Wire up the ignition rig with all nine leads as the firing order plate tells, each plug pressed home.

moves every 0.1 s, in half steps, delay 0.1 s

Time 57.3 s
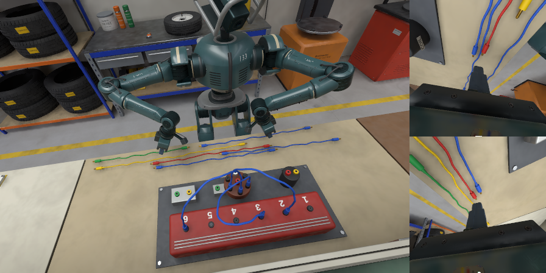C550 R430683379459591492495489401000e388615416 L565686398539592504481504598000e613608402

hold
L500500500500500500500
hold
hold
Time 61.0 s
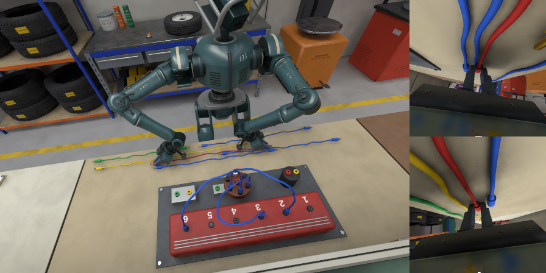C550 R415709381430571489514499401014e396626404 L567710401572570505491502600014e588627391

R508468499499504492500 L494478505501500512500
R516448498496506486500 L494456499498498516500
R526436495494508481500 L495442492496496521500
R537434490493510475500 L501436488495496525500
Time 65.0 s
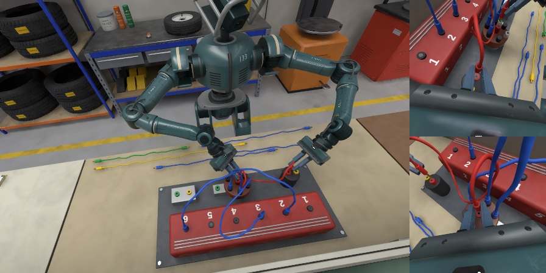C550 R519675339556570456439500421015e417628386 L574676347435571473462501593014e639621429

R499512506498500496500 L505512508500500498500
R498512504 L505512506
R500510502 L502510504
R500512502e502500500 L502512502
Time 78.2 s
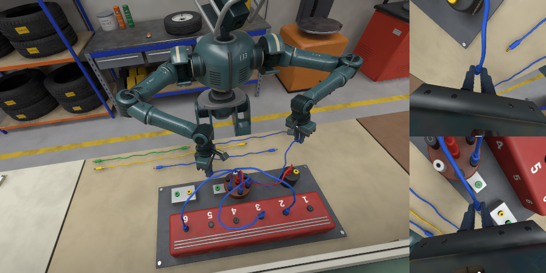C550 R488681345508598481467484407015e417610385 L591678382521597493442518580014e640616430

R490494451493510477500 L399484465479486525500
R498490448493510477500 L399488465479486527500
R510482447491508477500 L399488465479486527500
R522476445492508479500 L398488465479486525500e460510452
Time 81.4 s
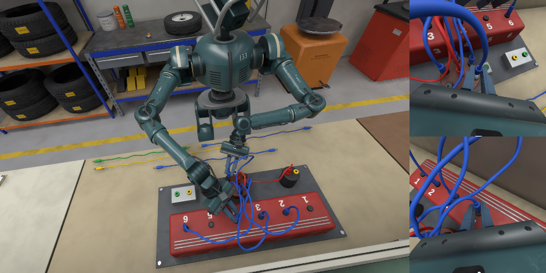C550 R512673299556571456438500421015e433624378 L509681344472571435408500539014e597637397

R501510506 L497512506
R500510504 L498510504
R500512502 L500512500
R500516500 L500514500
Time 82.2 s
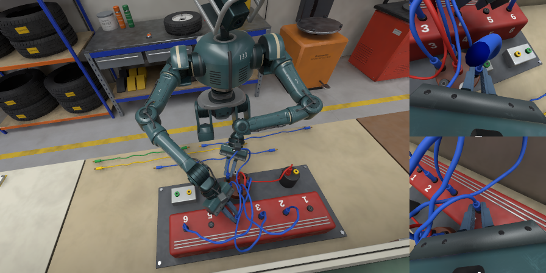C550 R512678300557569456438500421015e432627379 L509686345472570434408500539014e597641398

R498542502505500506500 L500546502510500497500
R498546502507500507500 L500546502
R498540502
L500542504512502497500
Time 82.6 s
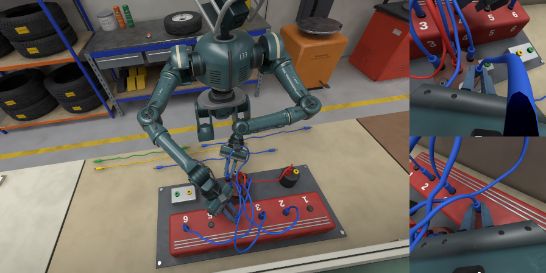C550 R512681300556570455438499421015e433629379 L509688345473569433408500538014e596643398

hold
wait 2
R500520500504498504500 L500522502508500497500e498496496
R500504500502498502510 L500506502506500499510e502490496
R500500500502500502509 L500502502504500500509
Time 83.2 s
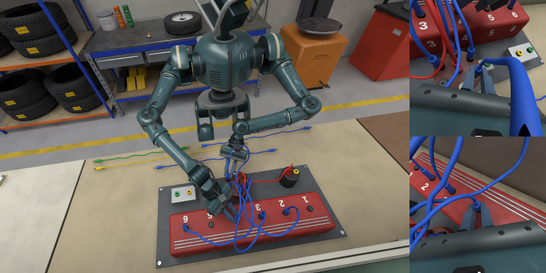C550 R512681300557569455438500421015e433629379 L509688345472569434408500538014e596642398

R500498500
R502494500 L500496500
R500498500 L500496500
R494496503 L502494504
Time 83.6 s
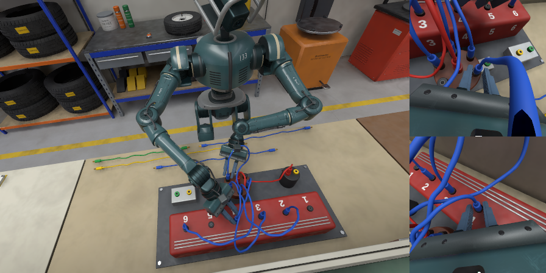C550 R512681300556570456438500421024e433628379 L509688346473570435408500538023e597642398

R489490509 L505490511
R478478519 L508482521
R469470526 L511476531
R462464534 L513472541
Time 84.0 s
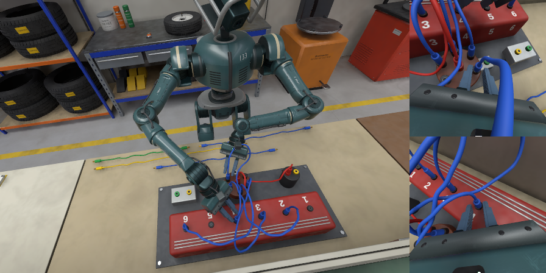C550 R510678302556570456438500421024e429626380 L510686348472571435408500539023e598641398

R458464541 L513472549
R455464547e437472533 L512474555
R455466549e439472535 L509478559e510494503
R455466549e444478538 L507480560e506494501
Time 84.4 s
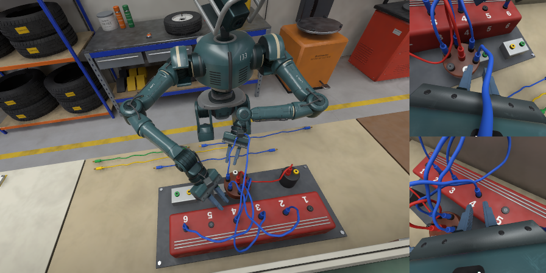C550 R500670311556570456438500421024e416621386 L512679359472571435408499539023e602639400

R457466549e446482542 L507480560e504494500
R459468547e450484542 L506480556
R464472542 L505482548
R473482529 L504488534
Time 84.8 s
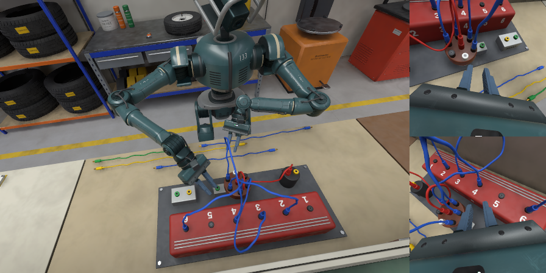C550 R492663320556570456438499421024e404616395 L514675370472571435408500539023e604638400

R484488518 L502494520
L501498510
hold
hold
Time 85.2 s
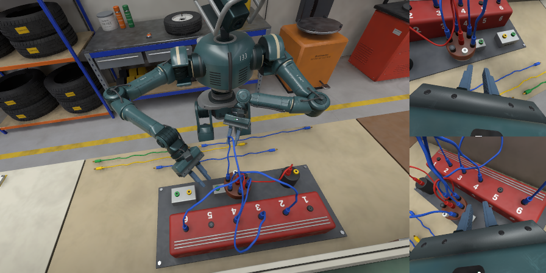C550 R486659326556570456438500421024e399615399 L514672377473571435408500538023e603638399

R500500500
hold
hold
hold
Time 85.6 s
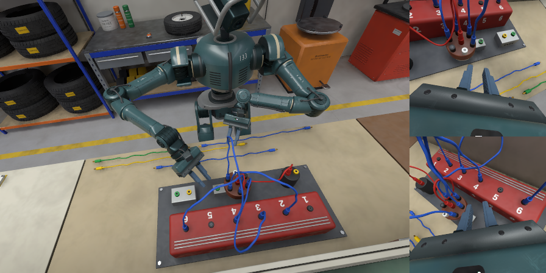C550 R487659326556570456438500421024e399615399 L514672377473571435408500538023e603638399

L498500500
hold
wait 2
R494504505502498502500 L506504501502502496500
R487508510503496508500 L513506505505506491500
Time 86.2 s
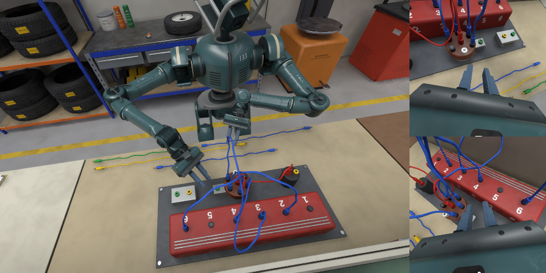C550 R486659326556570456438500421024e399615399 L514672377473571435408500538023e603638399

R476514517504494516500 L521510508511508487500
R466520524506490521500 L529514509514512482500
R459524531507488527500 L535516510518514478500
R457526533508488531500 L538518512519516474500
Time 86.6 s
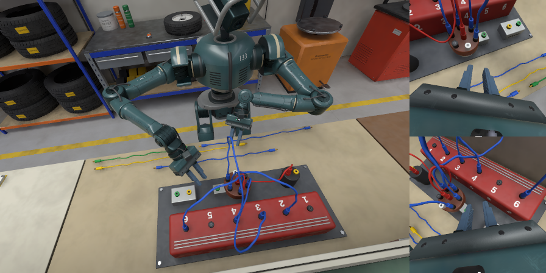C550 R483662329551576460442497419024e398614401 L518674378475576440410504543023e606636400

R455526533508488531500 L540518512519516474500
R455526533510488531500 L542518511519516474500
R453526533510488531500 L542518511519516474500
R453526531510488531500 L540518514519516474500
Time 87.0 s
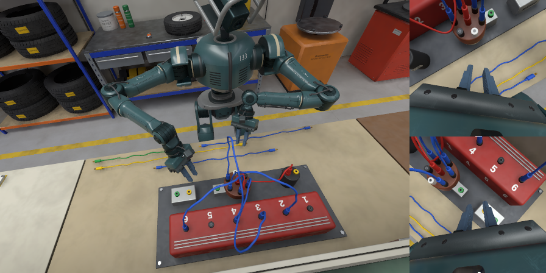C550 R472668337534589470452489413024e397613402 L527678381486589456419515557023e610630401

R455526531509488529500 L540520512519514474500e502478498
R455524533507488529500 L542518511519514474500
R455526533508488531500 L542518511519516474500
R455526533510488531500 L540518512519516474500
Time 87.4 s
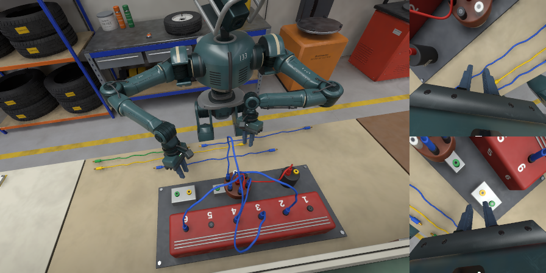C550 R463673343517596477462485409024e396612403 L535682384498595469428520567023e611626401

R455526533510488531500 L540518512519516474500
R455526533508488531500 L540518512519516474500
R455524533508488531500 L540516512519514474500
R455524533510488531500e504494496 L540516512519516474500
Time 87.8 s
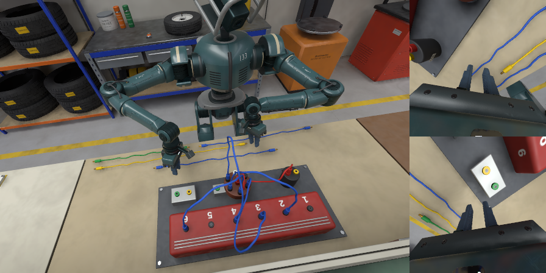C550 R451680352493599484477483404024e396612403 L545686387516597485444522580023e611624400

R457526533510488531500 L539516510519516474500
R457524531507488529500 L539518510519516474500
R455526533509488529500 L540518512519516474500e485488490
R455526533510488531500 L540516512519516474500e480474486
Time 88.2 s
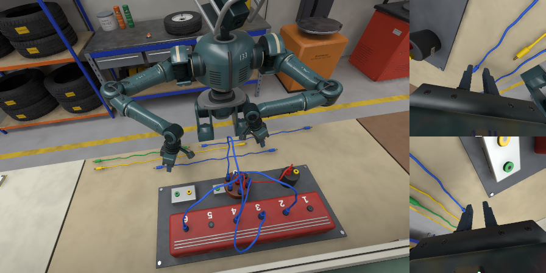C550 R442685359471595489490485402024e397612403 L554690389534594496458519589023e608624399

R457526533508488531500 L539516510519514474500e476470485
R457524533508488531500 L539516510519514474500e472478485
R457524533509488529500 L538516512519516474500e479492488
R457524531509488529500 L538516512519516476500e477502491
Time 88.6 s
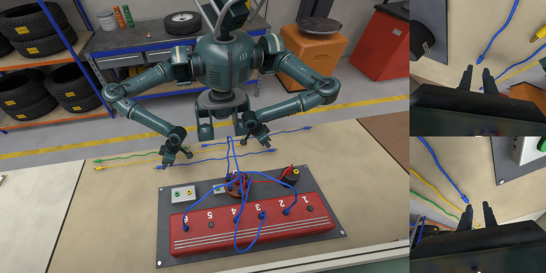C550 R432691366450586491502490400024e397614401 L563694392552585504472512595023e603618396

R459522529507488529500 L535516510518514478500
R465520526507490525500 L531514509516512478500e477500491
R476516521504494518500 L523510506510510485500e475494491
R485508512503496510500 L512506503505506491500e483492494
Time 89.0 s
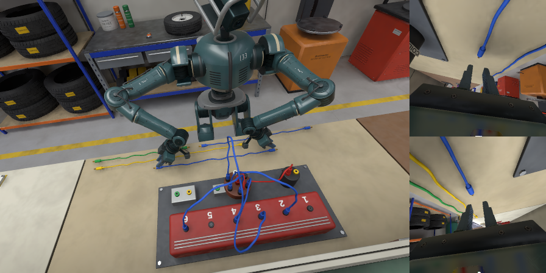C550 R423696372434574491512498401024e399617400 L571697394567574509485502599023e598619394

R493504507502498504500 L506502501504502496500e492496497
hold
hold
hold
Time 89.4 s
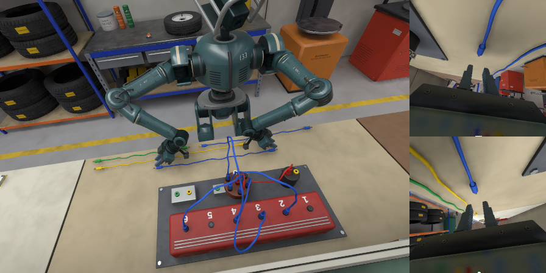C550 R421697374431571491513500401024e399618399 L573698395571570509487500599023e596618393

R500514500 L500516500
R500532500500502502500 L500534500498502500500
R500548500 L498550498
R500554502500502502500 L498556498
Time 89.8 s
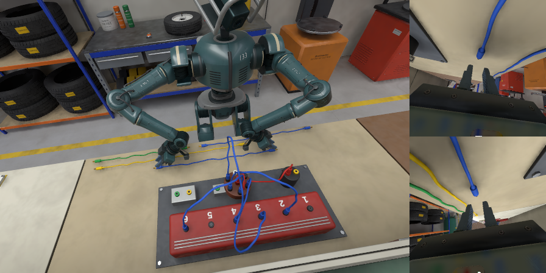C550 R421700374430571491513500401024e401619398 L573702395571570508488500599023e595620393

R500540502 L500542500500500502500
R500520500 L500522500
R500506500
hold
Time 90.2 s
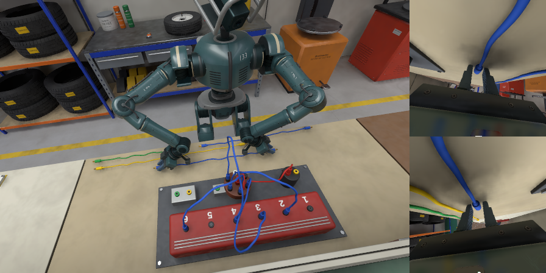C550 R421709374429570492512500401024e404624396 L572711394570571508488500599023e594626393

R500500500500500498477 L500500500500500500477
L500500500
hold
hold
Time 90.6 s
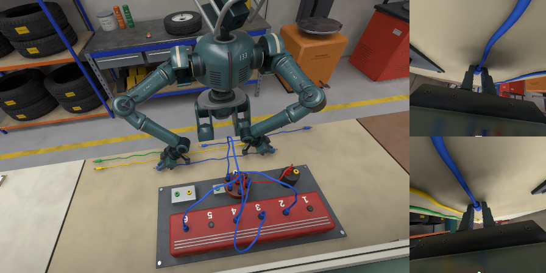C550 R421709374430571492512500401016e403624396 L572711394570571508488500599015e593626393

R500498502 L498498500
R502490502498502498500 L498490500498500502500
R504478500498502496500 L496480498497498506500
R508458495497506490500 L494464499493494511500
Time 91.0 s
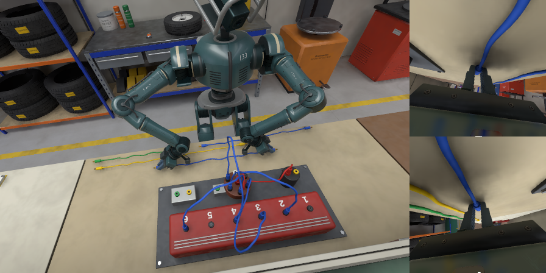C550 R421709374430571492512500401014e403623396 L572710394570571508488500599014e594625393

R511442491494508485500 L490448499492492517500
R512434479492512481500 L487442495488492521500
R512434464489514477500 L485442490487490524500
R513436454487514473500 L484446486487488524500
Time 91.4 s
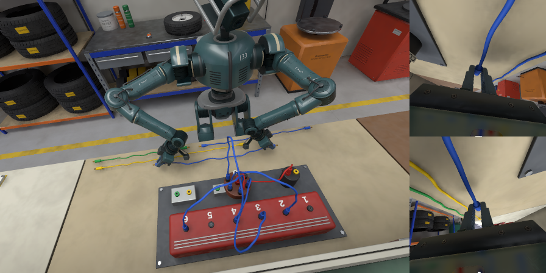C550 R423697372438578492505494400014e397617402 L570700394560580506483506598016e601617395

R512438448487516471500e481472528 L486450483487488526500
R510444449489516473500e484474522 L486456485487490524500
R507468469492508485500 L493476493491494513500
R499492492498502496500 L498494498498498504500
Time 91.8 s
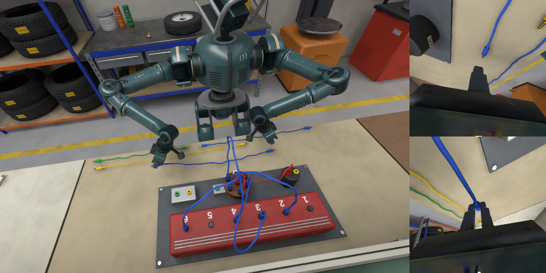C550 R426683362455589491491486401014e393611408 L567688390544590501473512595000e611609400

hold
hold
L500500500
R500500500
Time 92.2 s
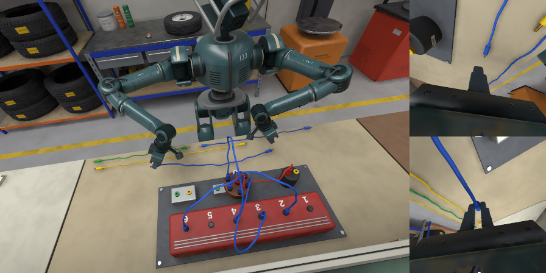C550 R426682360456589490490485402014e392611408 L566688390542591501472512595000e612609401

L500500500500500500534
L502504502502500498500
L502510504505498493500
L503522508512498485500
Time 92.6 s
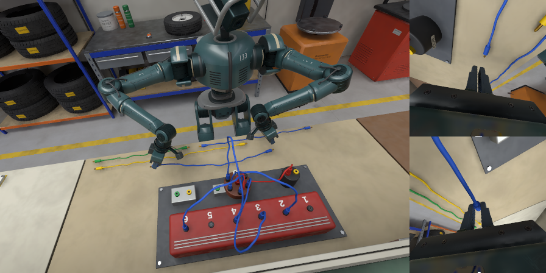C550 R426682361456589490490485402014e392611408 L567688390542591501472512595009e612609400

L505530509518498480500
L507532511520496478500
L507532511517496476500
L503526508514498482500
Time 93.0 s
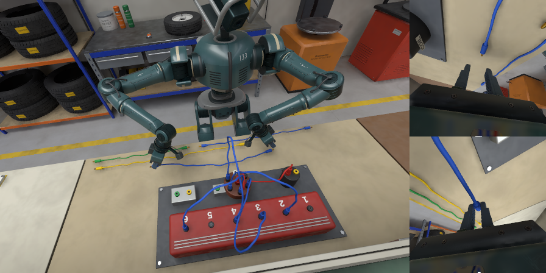C550 R426682360456589490490485402014e392611408 L568694392554583513471504596034e604614396

L502516504509498489500
L502508504
hold
hold
